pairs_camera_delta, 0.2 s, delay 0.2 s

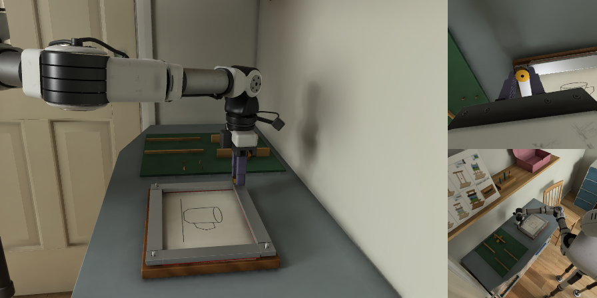R 35 65 867, -3 94 34, 21 34 -92, 27. Base. Camera 402, 2 -94 -34

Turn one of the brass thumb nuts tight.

position x=-1 y=+1 z=+0 rotation rx=-1.8 ry=+48.3 rz=+17.8 grip=-10 | base forward=+0 left=+0 turn_left=+0.0
